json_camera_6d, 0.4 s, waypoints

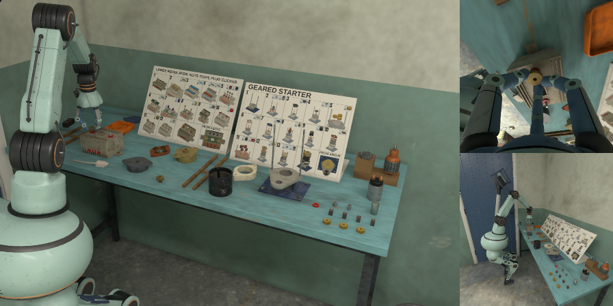R -532 -101 1754, -1 90 43, 95 -12 27, 17, tips 0 -21 147, 5 13 142, -10 9 146. Base. Camera 783, 1 -90 -44
{"arm": {"position": [-0.532, -0.101, 1.754], "rotation": [-0.299, -0.417, 0.858, 0.954, -0.119, 0.275], "gripper": 0.017, "thumb": [0.000, -0.021, 0.147], "index": [0.005, 0.013, 0.142], "middle": [-0.010, 0.009, 0.146]}, "base": [0.000, 0.000, 0.000]}

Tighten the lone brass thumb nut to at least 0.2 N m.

{"arm": {"position": [-0.535, -0.101, 1.755], "rotation": [-0.389, -0.402, 0.829, 0.921, -0.159, 0.355], "gripper": 0.021, "thumb": [0.000, -0.025, 0.147], "index": [0.008, 0.015, 0.142], "middle": [-0.013, 0.011, 0.146]}, "base": [0.000, 0.000, 0.000]}
